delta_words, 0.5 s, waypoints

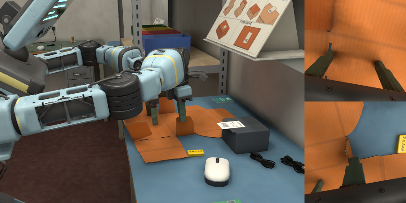R 93 402 987, 10 99 -2, 24 -5 -97, 0. L -13 459 1142, 9 100 2, 22 0 -97, 89. Base. Camera 474, -1 32 95, 100 3 0

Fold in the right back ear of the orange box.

R left 6 down 24 away 32 tipaway 1 L down 7 tipaway 0 open 1 B500500500
